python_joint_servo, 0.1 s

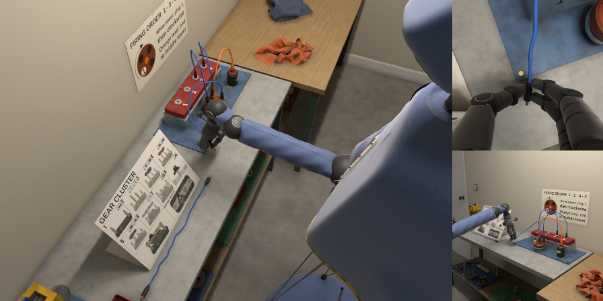R joints 16 2 -26 93 22 -96 94, 780 -50 848, 22 -2 -98, -1 -100 1, 8, tips 0 -15 176, 15 15 178, -15 17 177. Torso joints 922. Base. Camera 2 592 2148, 43 -41 -80, -69 -72 -1
arm.servo_j([0.276, 0.034, -0.453, 1.621, 0.387, -1.670, 1.647])
arm.gripper.move(0.008)
arm.move_thumb(0.000, -0.015, 0.176)
arm.move_index(0.015, 0.015, 0.178)
arm.move_middle(-0.015, 0.017, 0.177)
torso.move(0.922)
base.move(0.000, 0.000, 0.000)

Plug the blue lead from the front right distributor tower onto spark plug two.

arm.servo_j([0.293, 0.096, -0.525, 1.651, 0.451, -1.511, 1.728])
arm.gripper.move(0.000)
arm.move_thumb(0.000, 0.009, 0.164)
arm.move_index(0.015, -0.005, 0.169)
arm.move_middle(-0.015, -0.002, 0.170)
